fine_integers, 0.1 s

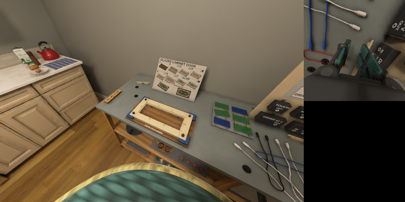R 632 -718 99, 12 0 -99, 99 -11 12, 30. Base. Camera 129 25 617, 69 24 -68, 32 -95 0
63236,-71789,9888,22756,20393,1320,3025,0,0,0

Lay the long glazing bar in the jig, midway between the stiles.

64738,-78120,9704,23097,19812,1362,3025,0,0,0
